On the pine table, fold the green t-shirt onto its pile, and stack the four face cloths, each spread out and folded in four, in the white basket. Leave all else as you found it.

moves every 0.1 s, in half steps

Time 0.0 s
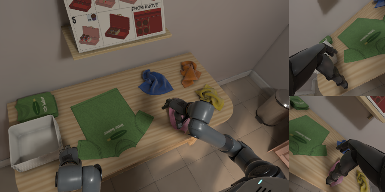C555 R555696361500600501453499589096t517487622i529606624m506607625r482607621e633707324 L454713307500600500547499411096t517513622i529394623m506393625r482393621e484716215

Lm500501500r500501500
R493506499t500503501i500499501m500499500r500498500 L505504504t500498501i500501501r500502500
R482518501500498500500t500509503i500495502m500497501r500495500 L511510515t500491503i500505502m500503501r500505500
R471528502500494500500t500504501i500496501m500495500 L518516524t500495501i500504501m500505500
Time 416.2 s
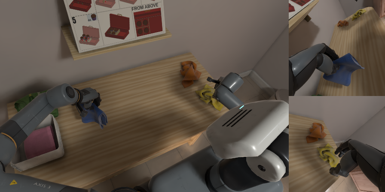C555 R621702407500600499546501589050t517513623i527580625m506580625r484580621e663672313 L462693363500600500449500414003t515458621i525439624m506437624r486442621e433612264

L452486476497476499500
L454488476498478501500
L451488475498478501500
L449488474497476502500
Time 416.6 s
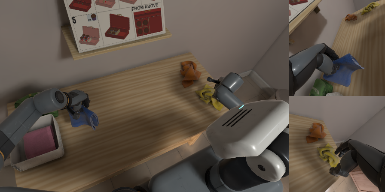C555 R621702407500600499546501589050t517513623i527580625m506580625r484580621e663672313 L452690357500600499465499406003t514458621i525439624m506436624r486442621e433609256

L446488473496476500500
L444492474496476500500
L444492474497476502500
L444492474495476503500
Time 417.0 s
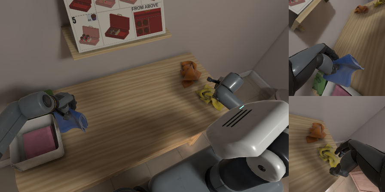C555 R621702407500600499546501589050t517513623i527580625m506580625r484580621e663672313 L440688352500600496482496402003t514458621i525439624m506436624r486442621e434607249

L446494473494476501500
L448494477494476501500
L450496477496478500500
L451498479496480500500e504492486
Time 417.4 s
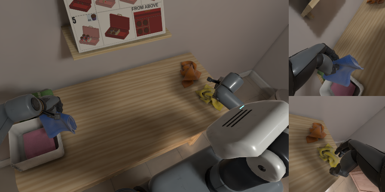C555 R621702407500600499546501589050t517513623i527580625m506580625r484580621e663672313 L428687346500600492499492400003t513458621i525440624m506436624r486442621e435606245

L453500478496480500500e504492491
L452498481496480500500
L452500481496480500500i498519493
L451502479496478500500
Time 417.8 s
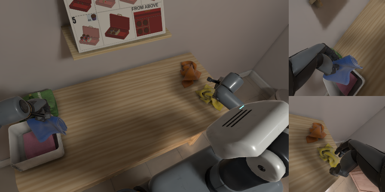C555 R621702407500600499546501589050t517513623i527580625m506580625r484580621e663672313 L418687342502599489514489402003t512458621i525440624m506436624r486442621e436605243

L451506479496478500500m500512495r500502500
L452506481497480499500t509471485i498519492m500513495
L456506483497482499500
L457506485496482500500
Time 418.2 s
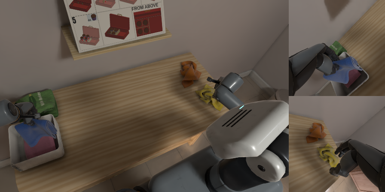C555 R621702407500600499546501589050t517513623i527580625m506580625r484580621e663672313 L408688338504599487529486405003t512458621i525441624m506437624r487443622e436605242

L463508487496484500500r500502499
L471508489496488498500
L476508490496490498500
L483508494497492499500
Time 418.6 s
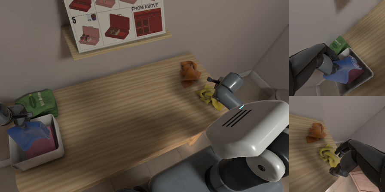C555 R621702407500600499546501589050t517513623i527580625m506580625r484580621e663672313 L401690335507599485538483409003t512459621i525442624m506437624r487443621e435606244

L491512496496494500500
L496514498495496498500
L498516497495498498500
L499520494495498498500
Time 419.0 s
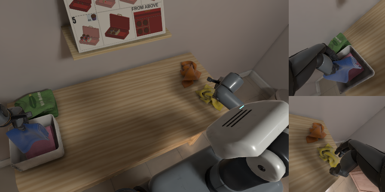C555 R621702407500600499546501589050t517513623i527580625m506580625r484580621e663672313 L400693334508598481541480411003t511459621i525442624m506437624r487443621e435606246

L501522493496498498500
L501522493496498498500
L500522496495498498500
L500520496495498498500
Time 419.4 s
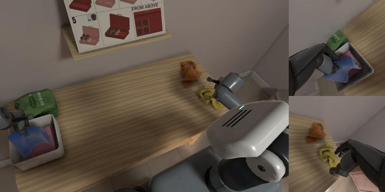C555 R621701407500600499546501589050t517513623i527580625m506580625r484580621e663672313 L400697333510597478541476412003t511459621i525442624m506437624r487443621e434608248

L502516496
L501512497497498499500
L501508497
hold
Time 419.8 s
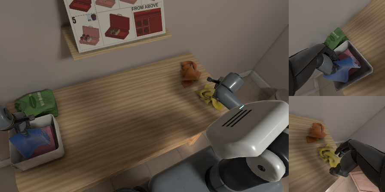C555 R621702407500600499546501589050t517513623i527580625m506580625r484580621e663672313 L400700332511596476542474413003t511459621i525442624m506437624r487443621e434608249

hold
hold
hold
L501504497499500498500
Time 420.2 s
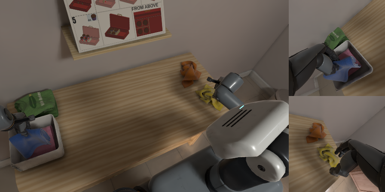C555 R621702407500600499546501589050t517513623i527580625m506580625r484580621e663672313 L400700332511596476542474413003t511459621i525442624m506437624r487443621e434608249

L503508494496500498500
L506514490496500498500
L507518487494500497500
L507520484494500497500e499500510
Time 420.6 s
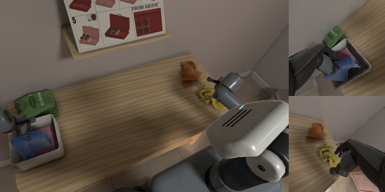C555 R621702407500600499546501589050t517513623i527580625m506580625r484580621e663672313 L401703330513595473541470414003t511459621i525442624m506437624r487443621e434609250

L508522486494500497500
L507522489494500497500r500502500
L507522489494500497500
L504522491494500497500
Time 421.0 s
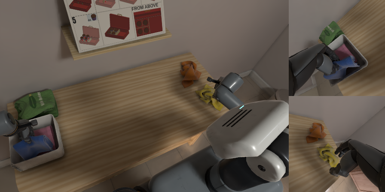C555 R621702407500600499546501589050t517513623i527580625m506580625r484580621e663672313 L403708327515594469541465415003t511459621i525442624m506437624r487443622e433609251

L503522494494500497500
L502520499
L499516503497500499500
L498516504496500498500
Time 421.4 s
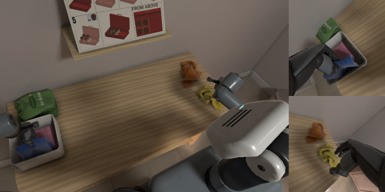C555 R621702407500600499546501589050t517513623i527580625m506580625r484580621e663672313 L403712326517592466540462417003t511459621i524442624m506438624r487444622e433611254

L497516506496500498500
L496516509497500499500
L496514509t510469484
L496510509
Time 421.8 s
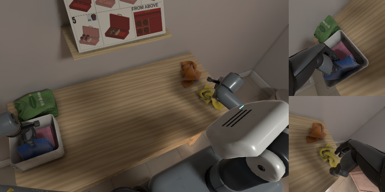C555 R621702407500600499546501589050t517513623i527580625m506580625r484580621e663672313 L402716328518591464539459417003t511459621i524442624m506438624r487444622e432614258

L495508512
L493508516501500502500
L491508517504500502500
L490506519
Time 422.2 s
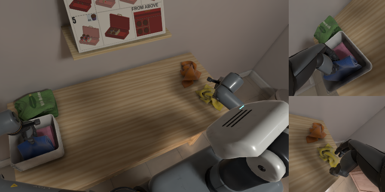C555 R621702407500600499546501589050t517513623i527580625m506580625r484580621e663672313 L401718331517592465539461417003t511459621i524442624m506438624r487444622e432616261

L490506519504500502500
L492508518504498502500
L494508517505498502500
L491508517505500502500
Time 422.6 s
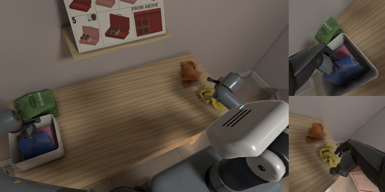C555 R621702407500600499546501589050t517513623i527580625m506580625r484580621e663672313 L399719335516593468540464416003t511459621i524442624m506437624r487444622e432618263

L490510515506500503500
L493512516506500503500
L493512516507500505500
L493514513507500505500m500513495
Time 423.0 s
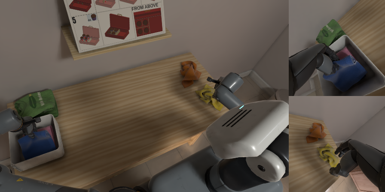C555 R621702407500600499546501589050t517513623i527580625m506580625r484580621e663672313 L397722339514595472541469414003t511459621i525442624m506437624r487444622e432621265

L493514513509500504500
L495514512509500504500
L496514509507500505500i498519492
L496514509509500504500
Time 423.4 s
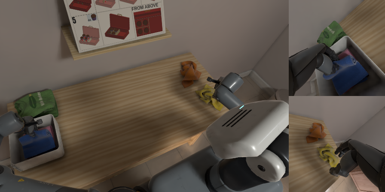C555 R621702407500600499546501589050t517513623i527580625m506580625r484580621e663672313 L396725341511597478542475413003t511459621i525442624m506437625r487444622e432624265

L497516506509500504500
L496516505509500504500r500502499
L497516506509500504500
L497518506509498504500
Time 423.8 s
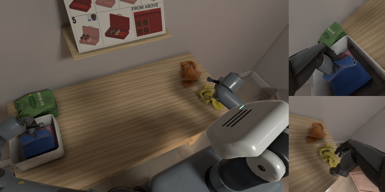C555 R621702407500600499546501589050t517513623i527580625m506580625r484580621e663672313 L395729343508598484542482411002t511459621i525442624m506437625r487444621e432627264

L498518505509498504500
L499516503507500505500
L498514501507500505500
L499510503506500503500
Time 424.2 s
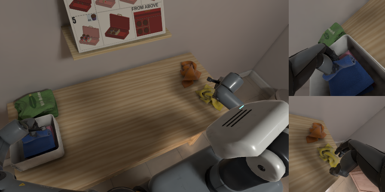C555 R621702407500600499546501589050t517513623i527580625m506580625r484580621e663672313 L394732344505599490543489410002t511458621i525442624m506437625r487444621e432630263

L498508501505500502500
hold
L500502500
hold
hold
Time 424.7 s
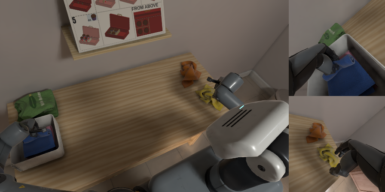C555 R621702407500600499546501589050t517513623i527580625m506580625r484580621e663672313 L394733345504600493543492410002t511458621i525442625m506437625r487444621e432631262

L499500503495500498500
L498498504488500495500
L497494506484500493500
L498494505484500493500
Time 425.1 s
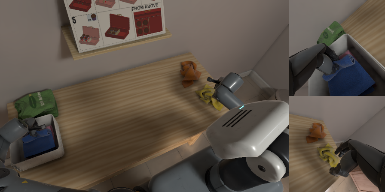C555 R621702407500600499546501589050t517513623i527580625m506580625r484580621e663672313 L394733345507599485543484411002t511459621i525442624m506437625r487444621e432631266

L499494507485500494500
L498498504489500497500t509472486i499518492m500513495
L499498503495500498500t508476489i499515493m500511496
Lt508477490i499514494
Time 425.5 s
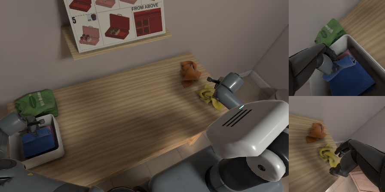C555 R621702407500600499546501589050t517513623i527580625m506580625r484580621e663672313 L394732346510597478542476413003t511459621i524442624m506437625r487444621e433631271

L501498497t507484494i499511496m500509497r500501500
Lt506498500i500503499m500505499r500497500
L502498496t505509502i500496500m500500499r499493500
L502500496t505508502i500497500m500502499r500495499
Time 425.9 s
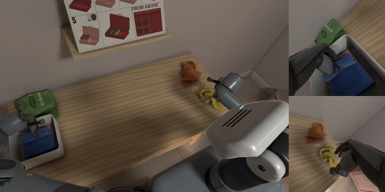C555 R621702407500600499546501589050t517513623i527580625m506580625r484580621e663672313 L394732345510597478542476413007t514463623i525440625m506438625r486441621e433630270

Lt505512501i501493500m500496499r499492500
L501500497t503507500i500497500m500499500r500498500
L501498497t501507500i500495500m500495500r500495500
Lt499502500
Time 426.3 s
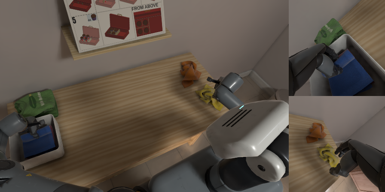C555 R621702407500600499546501589050t517513623i527580625m506580625r484580621e663672313 L394732345510597478542476413021t518473624i525435625m506436624r486435621e433630270

Li500498500
Lt499499500
L500496500
L499492503
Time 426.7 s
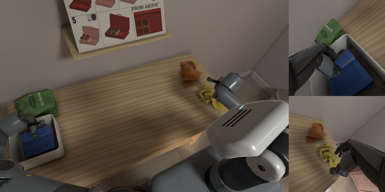C555 R621702407500600499546501589050t517513623i527580625m506580625r484580621e663672313 L394731345510597478542476413024t517474624i525433625m506433625r486433621e433630270

L498488504502500499500
L498484505503500501500
L497480506
L497478506503500501500
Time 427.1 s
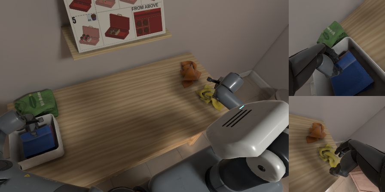C555 R621702407500600499546501589050t517513623i527580625m506580625r484580621e663672313 L393728346510597479542477412024t517474624i525433625m506433625r486433621e433628269

L498478504503500501500
L499476503504500502500
L500474500504500502500
L504474495503500501500
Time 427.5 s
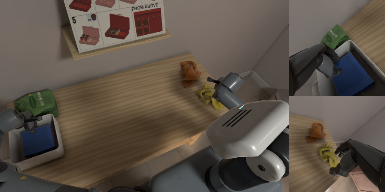C555 R621702407500600499546501589050t517513623i527580625m506580625r484580621e663672313 L393722346508598482542480412024t517474624i525433625m506433625r486433621e432625267

L505470493505500502500
L506468490506500503500
L505466488506500503500
L507466487505500502500
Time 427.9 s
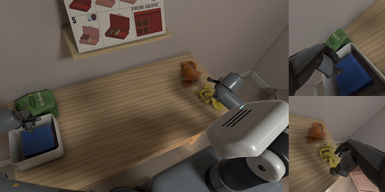C555 R621702407500600499546501589050t517513623i527580625m506580625r484580621e663672313 L394716344506599486543485411024t517474624i525433625m506433625r486433621e432619262

L507468489505500502500
L506472490504500502500
L504478491504500502500
L503482494
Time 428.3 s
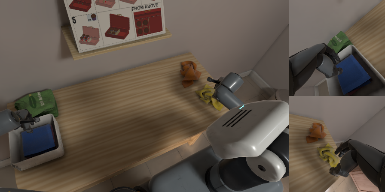C555 R621702407500600499546501589050t517513623i527580625m506580625r484580621e663672313 L396710342504599490543489411024t517474624i525433625m506433625r486433621e432615256

L502490496
hold
hold
R501500502500494500500 L504496500502500499500
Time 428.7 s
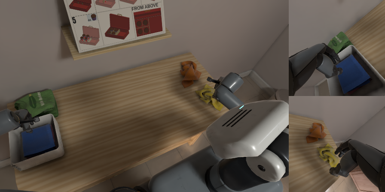C555 R621702407500600499546501589050t517513623i527580625m506580625r484580621e663672313 L396709342505599490543489411024t517474624i525433625m506433625r486433621e432614255

R501500502502488499500t500501500r500499500 L508492498504500500500t500501500i500499500m500499500r500499500
R503500501502484499500i500499500m500499500 L510488497506502499500
R503502501500480500500i500499500m500499500 L511486499505502497500t500502500m500499500r500498500
R501502502500478500500 L513484499505500497500t500501500i500499500m500499500r500499500
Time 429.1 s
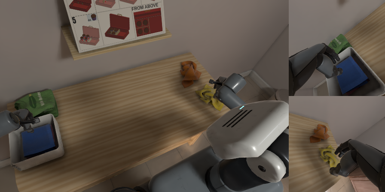C555 R622702407500600500533500594049t517514623i527579625m506579625r484580621e664670311 L398707342506600494542492410026t517475624i525432625m506432625r485431621e433613252

R502502503501476502500r500499500 L515482498506500499500t500502500i500499500m500499500r500499500
R501502502501474502500t500505500i500498500m500499500 L517482497508502498500t500501500i500499500m500499500r500499500
R501502502500472500500t500502500r500498500 L516480496507502496500t500502500i500498500m500498500r500498500
R502502503500470500500t500504500i500497500m500498500 L518482495507502496500t500501500
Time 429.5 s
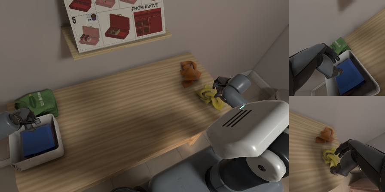C555 R622702408500600500514500599045t517517623i526578625m506578625r485578621e666668308 L402702341508600499541496409029t517476624i526430625m506430625r485430621e433612248

R502502503501470502500t499500500i500499500 L518482499507502496500t500502500i500498500m500498500
R502504503501468502500t500503500i500498500e513478490 L518482499507502496500r500499500
R503504505500468500500t500499500i500499500r500499500 L519482496506502494500t500502500i500499500m500499500r500499500
R502504503500468500500t500499500m500499500 L521484497506502494500i500499500m500499500r500499500
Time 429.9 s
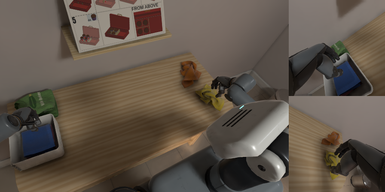C555 R622703409500600500490500599042t517518623i526576625m506577625r485577621e668664306 L406699341511599504540499408032t517478624i526429625m506429625r485428621e434611243

R502502503500468500500t500499500m500499500r500498500 L520488498506502494500i500499500m500499500r500499500
R500502504500468500500m500499500 L520490498505502493500t500501500r500499500
R500504504501468502500t500501500i500499500m500499500 L517492497505502493500t500501500i500499500m500499500r500498500
R501504502501468502500t500504500i500498500 L518494499505502493500r500499500
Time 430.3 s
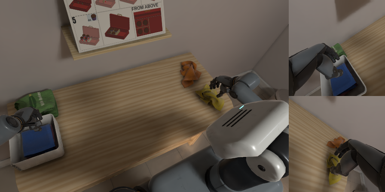C555 R622704410500600500466500594042t517517623i526576625m506576625r485576621e670660306 L410696341516598507539501408035t517479624i526428625m506427625r485427621e435611240

R502504503500470500500t500502500m500499500r500499500 L518496499504502491500t500502500i500499500m500498500r500499500
R500504504500472500500t500503500i500498500m500499500 L520498498503502489500i500499500m500499500
R500504504500472500500t500507499i500496499m500497499r500498500 L521496500504504491500i500498500m500499500r500499500
R499506503500470500500t500501500i500499500m500499500 L522498499504504491500i500499500r500499500
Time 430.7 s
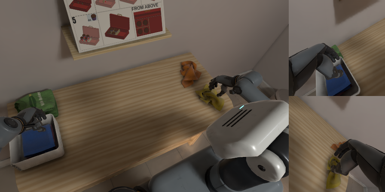C555 R623705411500600500446500584034t517523623i526572624m506574624r485575621e671656308 L415696341523597510537501407037t517480624i526426625m506426625r485426621e435611238

R499506503500470500500t500504500i500497500m500498500e504482519 L522498499505502488500t500501500i500498500m500499500r500498500
R498508505501470502500t500497501i500501501m500500501 L522498499504502486500i500499500
R498508505501470502500t500498500r500499500 L522498499504504486500t500502500i500499500m500498500
R498510505498470501500t500498500i500501500m500499500 L522498499507504487500r500499500
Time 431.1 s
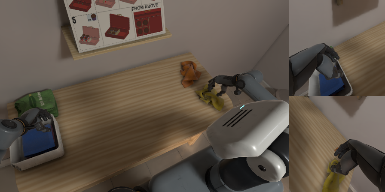C555 R622706412500600501429499570035t517521624i526572625m506574625r485574621e672654312 L420695341532594512534500406040t517481624i526425625m506425625r485425621e435612237

R498510505500470500500r500498500 L522498499507504487500i500499500
R500510504500470500500i500499500 L522498502506504485500
R500510504500470500500 L523498501504504486500t500501500i500499500m500499500r500499500
R498510505500470500500t500504500i500497500m500499500 L523498501504502486500i500499500
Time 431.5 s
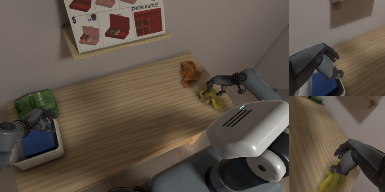C555 R622709413500600500415500552034t517521623i526572625m506572625r485572621e671654318 L425695341542590514532500405042t516482624i526424625m506424625r485424621e435614236

R498510505500470500500t500502500i500499500m500498500r500499500 L522500499506502485500t500501500i500499500m500499500r500499500
R498510505500470500500t500504500i500497500 L522500499506504485500r500499500
R498512505500470500500t500499500i500499500 L521498500504504486500
R498512505500472500500t500499500i500500499 L520500503505504488500
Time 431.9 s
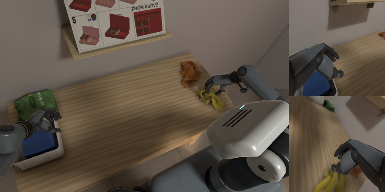C555 R622711414500600500405500532030t517524623i526569625m506571625r485571621e668655324 L430694341551584516530500405043t516483624i526423625m506423625r485423621e435615235

R498512505500472500500t500499500i500501500 L522500502505504488500
R498512505500472500500 L522500502504504486500
R500512504500474500500i500501500r500499500 L520502503502502487500
R500514504500474500500t500504500i500498500m500499500e488500527 L520502503503504489500
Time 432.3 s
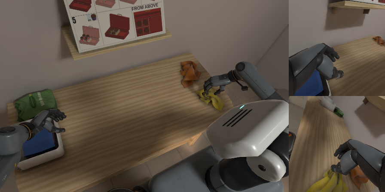C555 R621714415500600500401500512031t517523623i526570625m506570624r485571621e665657330 L435694342559579517528500404043t516483624i526423625m506423625r485423621e435616235

R498514505500474500500t500501500i500499500 L522502502505504488500
R498514505500474500500 L523504503504504486500
R498516505500472500500t500499500r500499500 L521504504502504487500
R501518506500472500500 L519504505503504489500
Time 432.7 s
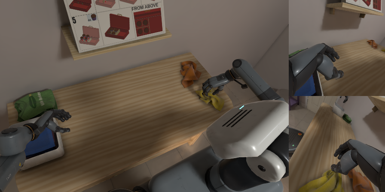C555 R621718417500600500400500491029t517524623i526569625m506570624r485570621e662658336 L440695342567572517524500403043t516483624i526423625m506423625r485423621e434618237

R501518506500472500500 L521506504503504489500
R498518505500472500500 L523506503502504487500
R498520505500472500500 L523506503502504487500
R499520507500472500500i500499500m500499500 L521508504503504489500
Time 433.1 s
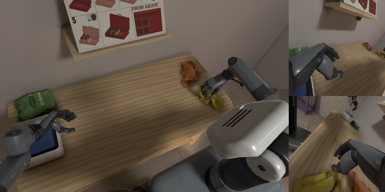C555 R621722418500600500404500470029t517524623i526569625m506570624r485569621e657660342 L445696343573566516521500402043t516483624i526423625m506423625r485423621e433621238

R501520506500472500500 L521508504503504489500
R500520504500474500500 L521508504502506487500
R500520504500476500500r500499500 L521508504502506487500e496508514
R499518507500476500500t500501500 L518508504503504489500
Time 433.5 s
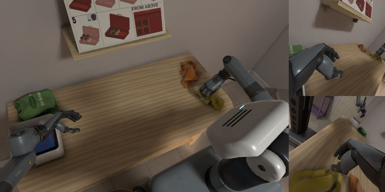C555 R621726419500600500412499452028t517524623i525568625m506569624r485569621e651661348 L449697344580559514518500402043t516483624i526423625m506423625r485423621e432624241

R498518505500476500500 L516508505501502490500
R500516504502478499500 L518508504501504490500
R500514504502482499500 L515506503502504492500
R500514504500484500500 L514506504501502493500
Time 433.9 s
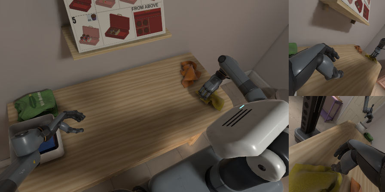C555 R621730420500600500421500439027t517525623i525568625m506569624r486568621e646662353 L453699345584553513515500401043t516483624i526423625m506423625r485423621e432626243

R499512503500484500500 L513504502501502493500
R499510503500486500500 L510504501502502495500
R499508503500490500500 L508504502501502497500
hold
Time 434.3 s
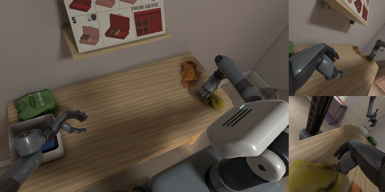C555 R621732420500600499426499432027t517525623i525568625m506569624r486568621e642663356 L455700345586550512514500401043t516483624i526423625m506423625r485423621e432628244

hold
hold
R502504499
R499510498
R499514498
